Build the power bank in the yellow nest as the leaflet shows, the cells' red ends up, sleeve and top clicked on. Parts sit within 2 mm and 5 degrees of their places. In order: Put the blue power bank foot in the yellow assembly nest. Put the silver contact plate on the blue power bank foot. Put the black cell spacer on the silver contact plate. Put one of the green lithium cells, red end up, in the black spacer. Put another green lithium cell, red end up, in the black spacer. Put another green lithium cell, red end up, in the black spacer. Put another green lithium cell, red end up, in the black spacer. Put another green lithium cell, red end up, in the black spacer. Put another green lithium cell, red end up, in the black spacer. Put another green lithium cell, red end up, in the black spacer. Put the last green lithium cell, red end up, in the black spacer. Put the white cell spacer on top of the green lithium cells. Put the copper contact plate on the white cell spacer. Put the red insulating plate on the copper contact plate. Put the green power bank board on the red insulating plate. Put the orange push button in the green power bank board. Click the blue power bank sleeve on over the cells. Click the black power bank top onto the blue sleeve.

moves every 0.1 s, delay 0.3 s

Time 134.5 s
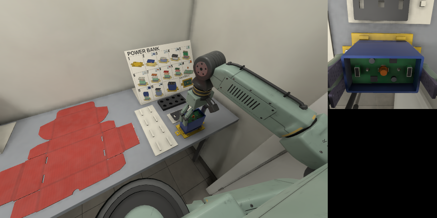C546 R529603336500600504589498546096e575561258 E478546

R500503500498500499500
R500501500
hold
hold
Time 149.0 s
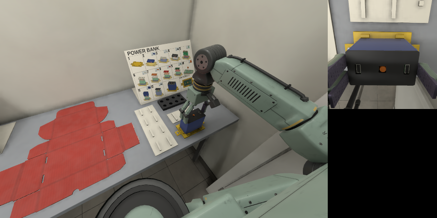C546 R529600336500600500589500546096e574558260 E478546

hold
R500500500
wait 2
R500500500500500500510
R500500500500500500506
hold
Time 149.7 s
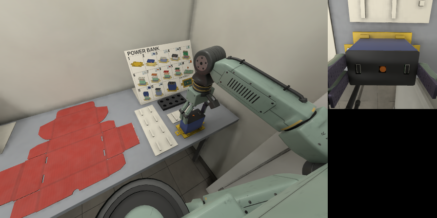C546 R529601336500600500589500546096e574559260 E478546

hold
hold
hold
R500492497500500500517
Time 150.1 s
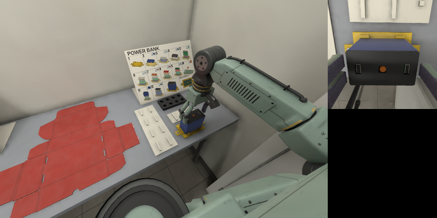C546 R529601336500600500589500546103e574559260 E478546

R500483493
R500475486e498487489
R500472479e499487482
R501472476e497483478
R501475479e493475475
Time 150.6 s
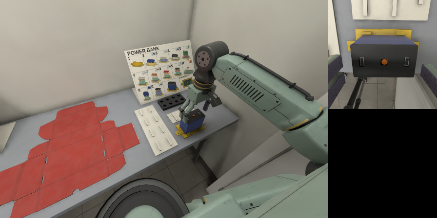C546 R528596334500600500589500546110e574558259 E478546

R500479483e493477479
R499485487e496489487
R500492494
hold
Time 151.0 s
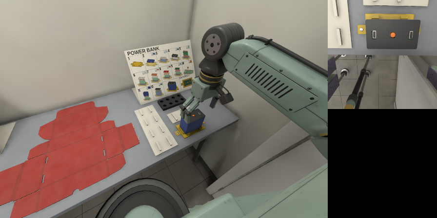C546 R529584324500600501589500546120e572549250 E478546

R500500500
hold
hold
hold
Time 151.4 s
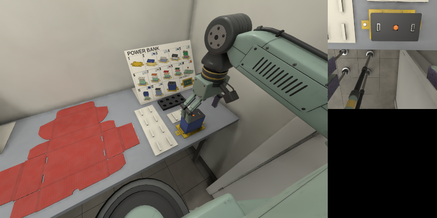C546 R528581322500600501589500546120e571546246 E478546

hold
hold
hold
hold
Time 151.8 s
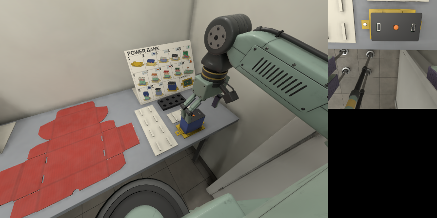C546 R528581322500600500589500546120e571546247 E478546

hold
hold
